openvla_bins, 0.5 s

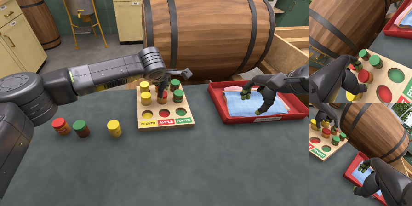R 316 2 492, 0 69 73, -14 -72 68, 52, tips 14 13 124, 24 79 125, 7 80 125, -10 41 66, -22 40 59. L 35 -46 632, 0 68 73, -29 70 -65, 51, tips 15 -14 124, 24 -79 125, 6 -81 125, -10 -40 66, -21 -39 59. Base. Head -3 42. Camera 512, 0 -68 -73

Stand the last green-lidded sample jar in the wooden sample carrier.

128 128 128 128 128 128 138 128 128 128 128 128 128 128 128 128 128 128 128 128 128 128 92 127 100 128 128 128 136 128 128 128 128 128 128 128 128 128 128 128 128 128 128 128 128 128 128 128 128
